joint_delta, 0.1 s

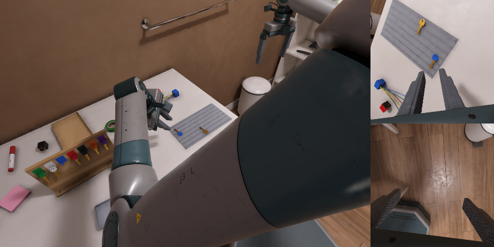R joints 42 13 -29 71 29 -104 23, 689 -209 163, 0 0 -100, 0 -100 0, 128. L joints 6 40 -9 97 58 -76 65, 540 372 111, 25 -36 -90, -77 49 -41, 29. Torso joints 931. Base. Camera 46 458 655, 64 -20 -74, -37 -93 -6

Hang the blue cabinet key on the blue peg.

L573493410489447437466500 B500500500
